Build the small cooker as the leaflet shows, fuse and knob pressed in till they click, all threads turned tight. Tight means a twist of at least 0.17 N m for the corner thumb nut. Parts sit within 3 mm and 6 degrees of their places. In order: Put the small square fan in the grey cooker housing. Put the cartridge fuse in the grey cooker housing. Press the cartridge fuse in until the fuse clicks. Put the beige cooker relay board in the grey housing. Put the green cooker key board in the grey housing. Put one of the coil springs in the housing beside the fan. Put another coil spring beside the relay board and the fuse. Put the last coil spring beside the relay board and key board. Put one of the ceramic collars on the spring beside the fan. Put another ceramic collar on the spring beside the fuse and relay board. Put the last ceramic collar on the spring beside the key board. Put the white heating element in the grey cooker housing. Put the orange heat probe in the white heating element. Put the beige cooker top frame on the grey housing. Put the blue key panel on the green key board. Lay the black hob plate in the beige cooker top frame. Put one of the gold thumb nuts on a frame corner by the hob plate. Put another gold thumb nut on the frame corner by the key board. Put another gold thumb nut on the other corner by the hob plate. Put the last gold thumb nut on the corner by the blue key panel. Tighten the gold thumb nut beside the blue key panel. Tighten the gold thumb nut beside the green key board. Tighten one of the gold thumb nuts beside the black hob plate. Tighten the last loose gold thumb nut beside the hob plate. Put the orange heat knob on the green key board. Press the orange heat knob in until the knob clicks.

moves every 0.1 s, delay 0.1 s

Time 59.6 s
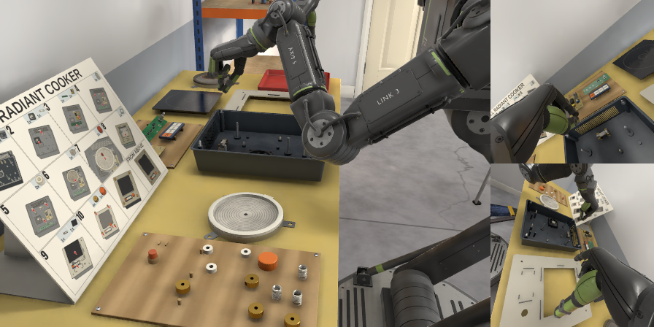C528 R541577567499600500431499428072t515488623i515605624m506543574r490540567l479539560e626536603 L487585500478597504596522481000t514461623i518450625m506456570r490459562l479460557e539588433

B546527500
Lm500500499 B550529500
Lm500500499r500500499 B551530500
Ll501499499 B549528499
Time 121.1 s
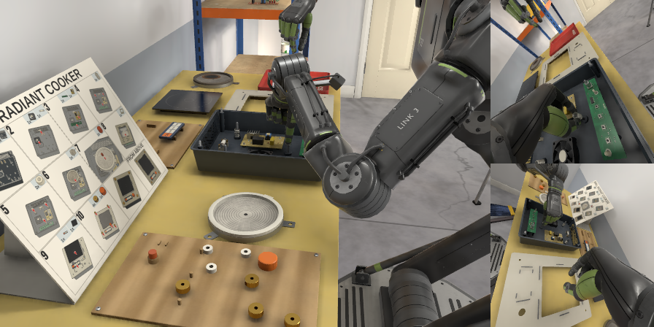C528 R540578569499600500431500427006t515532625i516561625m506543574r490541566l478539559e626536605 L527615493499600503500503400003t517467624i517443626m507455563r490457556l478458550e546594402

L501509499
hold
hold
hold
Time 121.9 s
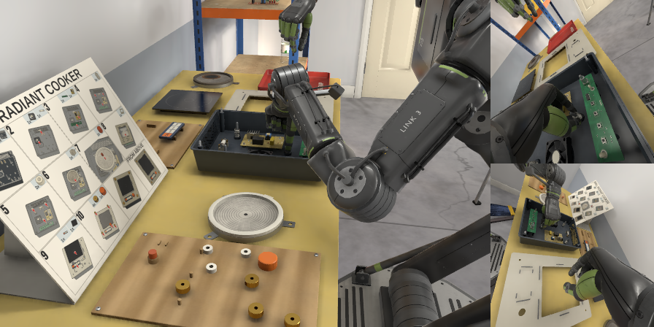C528 R540578569499600500431500427006t515532625i516561625m506543574r490541566l478539559e626536605 L527619493499600503500503400003t516467624i516443626m507455563r490457556l478458550e548596401

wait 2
Lt500496499i500504499
Lt501500500i500501500
Lt500502500i500498500
Lt500504500i499496500
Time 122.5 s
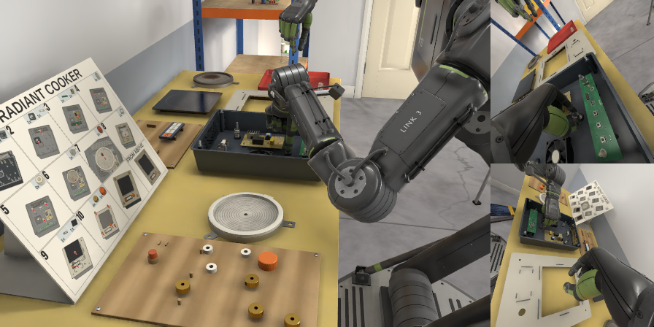C528 R540578569499600500431500427006t515532625i516561625m506543574r490541566l478539559e626536605 L527619493499600503500503400004t516467624i516442626m507455563r490457556l478458550e548596401

Lt500504500i500495500
Li499495500m500500501
Lt500501500i500496500m500499503r500501502l500501501
Lt499500500m500501506r500502506l501502505
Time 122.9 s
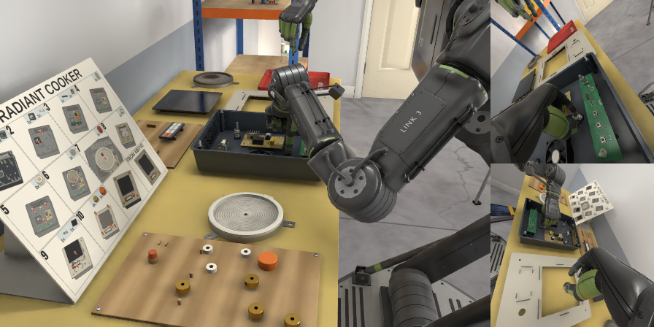C528 R540578569499600500431500427006t515532625i516561625m506543574r490541566l478539559e626536605 L527619493499600503500503400011t516472624i515437626m507455563r490457556l478458550e548596401

Lm499502508r500502505l501503505
Lr500503505l501502506
Lm500500502r500502503
Lm500500502r500501503l500499503
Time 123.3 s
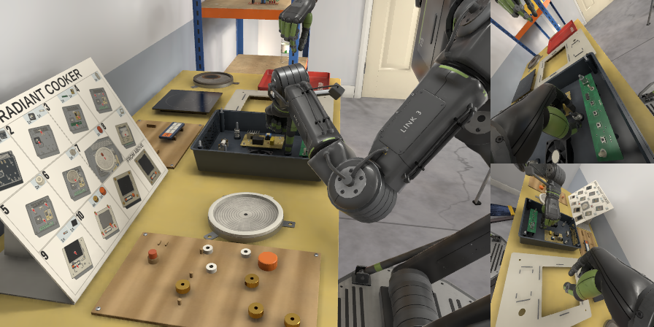C528 R540578569499600500431500427006t515532625i516561625m506543574r490541566l478539559e626536605 L527619493499600503500503400011t516472624i515434626m506457571r490460561l479461556e548596401

L500494499m500500502l500500502
L500486499m500500502
L501481499m500500502r500499501
L501481499r500499501
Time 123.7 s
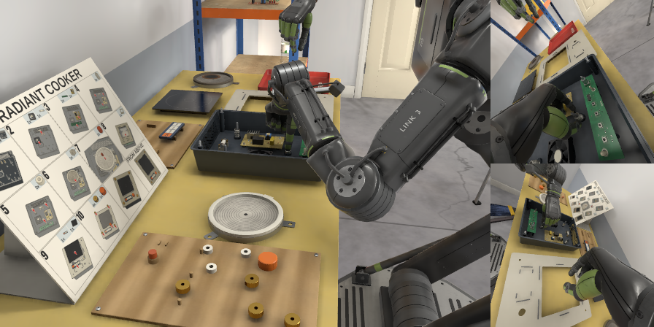C528 R540578569499600500431500427006t515532625i516561625m506543574r490541566l478539559e626536605 L527616493499600503500503400011t515472624i515434626m506457573r490461564l478461559e547595401

L501486499r500499501
hold
L500498499r500500501
hold
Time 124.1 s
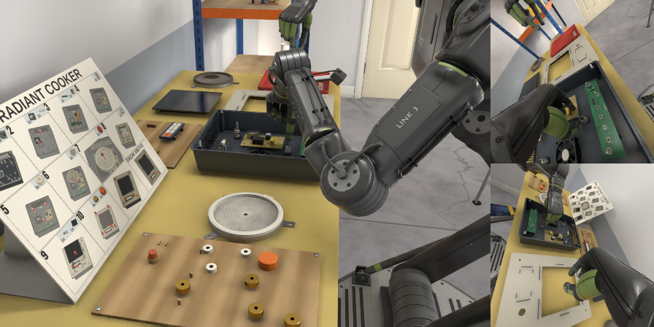C528 R540578569499600500431500427006t515532625i516561625m506543574r490541566l478539559e626536605 L527611493498600503500503400011t515472624i515434626m506457574r490460565l478461559e545593402

hold
Lt499501500i499498500
Lt499509502i499488502
Lt499524502i499474501
Lt500534500i500466498
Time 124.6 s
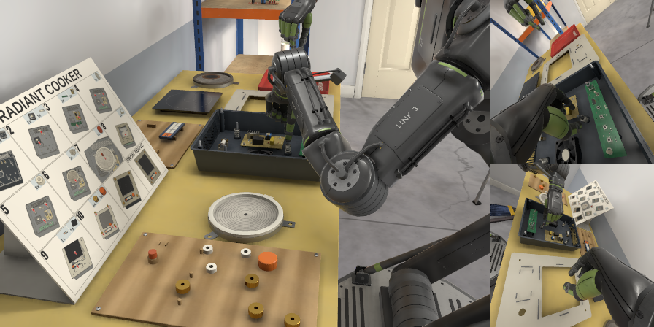C528 R540578569499600500431500427006t515532625i516561625m506543574r490541566l478539559e626536605 L527611493499600503500503400020t515476625i515427627m506457574r490460566l478461559e545593402

Lt501531497i501472496
hold
hold
hold
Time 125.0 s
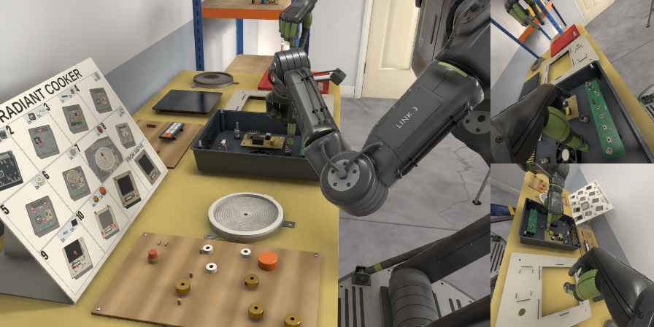C528 R540578569499600500431500427006t515532625i516561625m506543574r490541566l478539559e626536605 L527611493499600503500503400069t515510624i515395624m506457574r490460566l478461559e545593402

hold
L499488496500499500500t500485501i500511502
L497479491500498500500t500484500e496495499
L492482477500495500500t500486497i500513500
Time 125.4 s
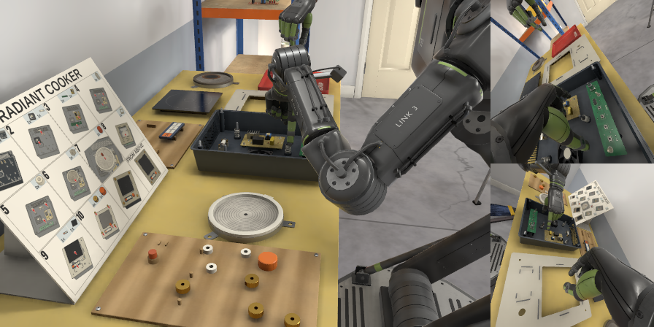C528 R540578569499600500431500427006t515532625i516561625m506543574r490541566l478539559e626536605 L527608492498600503501503400061t515504624i515401625m506457574r490460566l478461559e544593402

L487492464500492499500t500490492i500511493
L484501455500489499500t500488484i499511489
L483505452500489499500i500512483
L482507451500489500500t501489490i501510488
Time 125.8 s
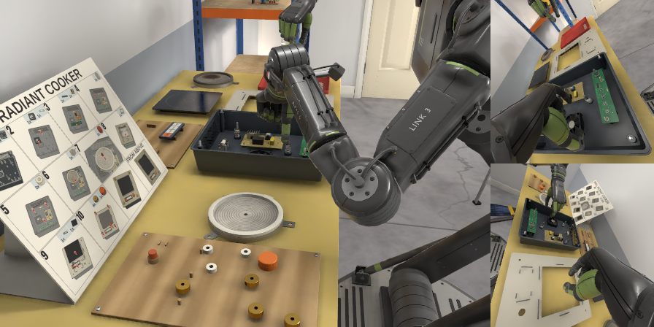C528 R540578568499600500431500427006t515532625i516561625m506543574r490541566l478539559e626536605 L521606477499600502514502401035t516487613i515417617m506457574r490460566l478461559e547591391

L481508451500489500500t501490496i502510493
L482508451500488500500t500496500i500500499
L482508451500488499500t500497499i501504499m500500499r500500499l501499499
L482508451499489499500i500504500m499500500r500499500l501500500e521489471
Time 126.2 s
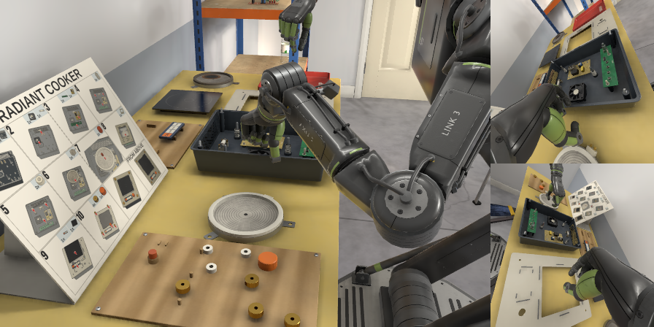C528 R540578568499600500431500427006t515532625i516561625m506543574r490541566l478539559e627536605 L513609456499600502530503405022t516478607i516426608m506457574r490460566l478461559e556587374

L481507451499489500500m500500501
L482507452500489500500t500498500i500503500m500500501r500500501l500500501
L481508451500489500500t500497500i500503499m500500499r500500499l500499500
L481508451500488500500t500499500i500501500m500500499r500501500l500500501
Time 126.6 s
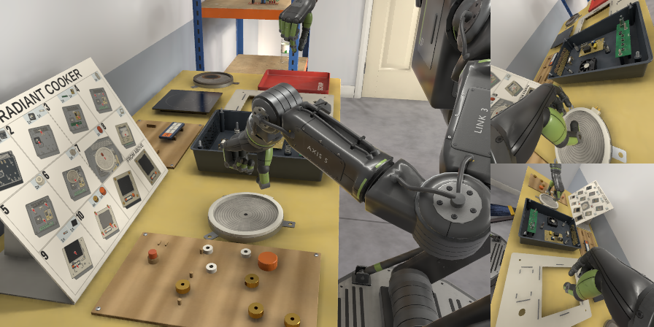C528 R540578568499600500431500427006t515532625i516561625m506543574r490541566l478539559e627536605 L504613435500600502546502411017t516476606i517431608m506457575r490460566l479461559e565581362

L482508452499488500500t501498499i501504499m500500499r500500499l500500499
L482508452499489500500t501501500i500499500m500500501r500500501l500501500
L482507452500489500500
L482507452500489499500t500501501
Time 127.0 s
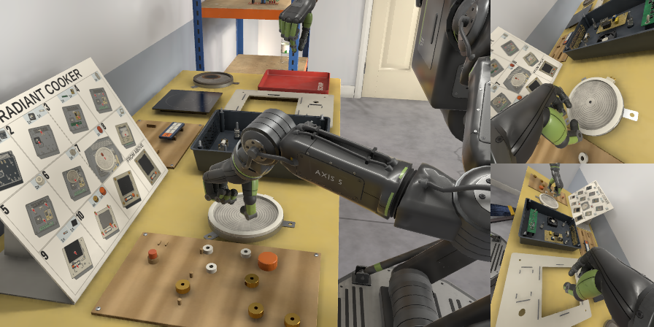C528 R540578568499600500431500427006t515532625i516561625m506543574r490541566l478539559e627536605 L496617414499600501560501420015t517474606i517433607m506457574r490460566l479461559e571575354

L482508453499489499500
L483508456499489500500
L485507461499491500500
L490509473500494500500
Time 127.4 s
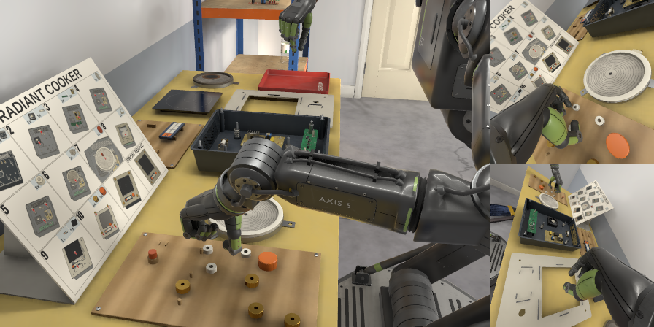C528 R540578568499600500431500427006t515532625i516561625m506543574r490541566l478539559e627536605 L488620395500600501572500431016t517475607i517431607m506457575r490460566l479461559e574571351

L495511486500496500500
L499508495
L500503499
hold
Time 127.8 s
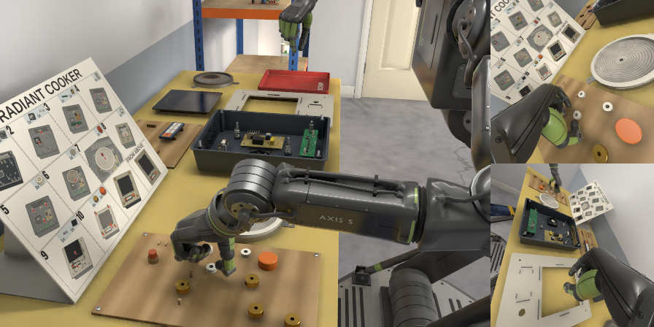C528 R540578568499600500431500427006t515532625i516561625m506543574r490541566l478539559e626536605 L486624389501600501576500434016t517475607i517431607m506457575r490460566l479461559e574572352

hold
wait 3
L500499501
hold
hold
